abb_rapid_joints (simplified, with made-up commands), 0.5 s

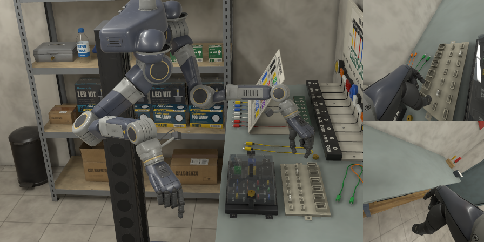R joints -30 -52 91 113 51 -68 6, 176 -567 183, 0 1 -100, 67 -75 -1, 50, tips 15 2 124, 15 91 126, 6 43 74, -10 40 66, -21 39 59. L joints -44 44 40 58 -7 -62 -33, 584 -71 93, 0 -1 -100, -77 64 0, 22, tips 15 -21 124, 15 -73 125, 6 -43 74, -10 -40 66, -21 -39 59. Torso joints 730. Base. Camera 406 -1758 1035, -14 89 -43, 99 13 -5
T_ROB_R: MoveAbsJ [-29.6,-51.6,91.0,112.9,50.6,-68.1,5.8], v10, fine, tool0;
T_ROB_R: g_MoveTo 50.4;
T_ROB_R: Set_thumb [15.2,1.9,124.4];
T_ROB_R: Set_index [15.2,91.3,125.7];
T_ROB_R: Set_middle [6.3,43.4,74.0];
T_ROB_R: Set_ring [-9.6,40.4,65.7];
T_ROB_R: Set_little [-21.4,39.0,59.5];
T_ROB_L: MoveAbsJ [-44.4,43.7,40.3,58.2,-7.1,-61.7,-32.8], v10, fine, tool0;
T_ROB_L: g_MoveTo 22.4;
T_ROB_L: Set_thumb [14.9,-20.9,124.4];
T_ROB_L: Set_index [15.2,-73.1,125.0];
T_ROB_L: Set_middle [5.7,-43.5,74.0];
T_ROB_L: Set_ring [-10.0,-39.9,66.0];
T_ROB_L: Set_little [-21.5,-39.4,59.5];
Set_torso [729.9];
Set_base [0.0,0.0,0.0];

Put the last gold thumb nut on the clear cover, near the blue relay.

T_ROB_R: MoveAbsJ [-29.5,-51.6,90.9,112.8,50.6,-68.0,5.7], v10, fine, tool0;
T_ROB_R: g_MoveTo 50.8;
T_ROB_R: Set_thumb [15.2,1.7,124.3];
T_ROB_R: Set_index [15.2,91.4,125.7];
T_ROB_R: Set_middle [6.3,43.4,73.8];
T_ROB_R: Set_little [-21.0,39.1,59.1];
T_ROB_L: MoveAbsJ [-33.9,46.4,43.5,52.8,-13.6,-56.2,-26.9], v300, fine, tool0;
T_ROB_L: g_MoveTo 22.3;
T_ROB_L: Set_thumb [15.0,-21.0,124.4];
T_ROB_L: Set_index [15.0,-73.1,125.0];
T_ROB_L: Set_middle [6.1,-43.3,73.7];
T_ROB_L: Set_ring [-10.1,-40.0,65.6];
T_ROB_L: Set_little [-21.1,-39.3,59.9];
Set_base [0.0,0.1,0.0];
